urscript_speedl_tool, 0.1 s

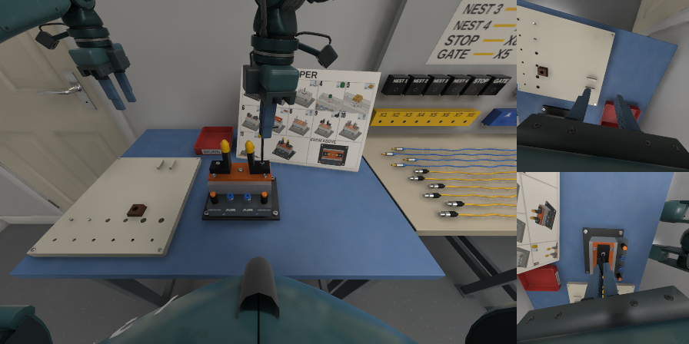R 14 177 315, -7 100 -1, 26 1 -96, 4. L -359 176 470, 0 100 0, 0 0 100, 43. Base. Head 0 43. Camera 1245, 0 68 73, 100 0 0

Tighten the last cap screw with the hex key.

speedl(in_tool([0.005, 0.011, 0.000, 0.15, -0.01, 2.09]), a=5) # right
rq_move(255) # right
speedl(in_tool([0.000, 0.000, 0.000, 0.00, 0.00, 0.00]), a=5) # left
rq_move(154) # left
set_base([0.000, 0.000, 0.00])
set_head([0.00, 0.00])
